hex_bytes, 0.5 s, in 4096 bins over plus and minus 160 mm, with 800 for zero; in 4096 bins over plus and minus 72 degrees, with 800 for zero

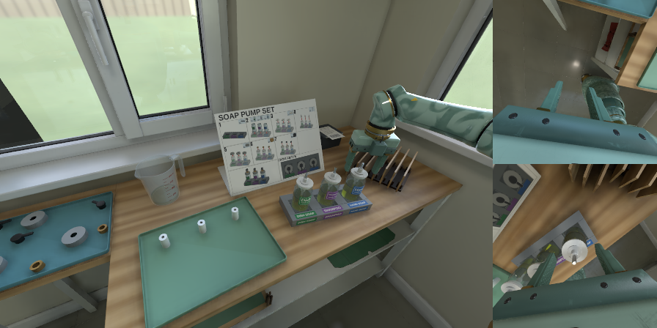R 363 398 505, -1 100 0, 99 1 -13, 74. L -495 325 34, -1 100 0, 91 1 40, 46. Base. Head -24 37. Camera 552, 0 60 80, 100 0 0

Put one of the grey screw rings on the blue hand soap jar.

8696EF600800800800549800800800800800800953800800800800800
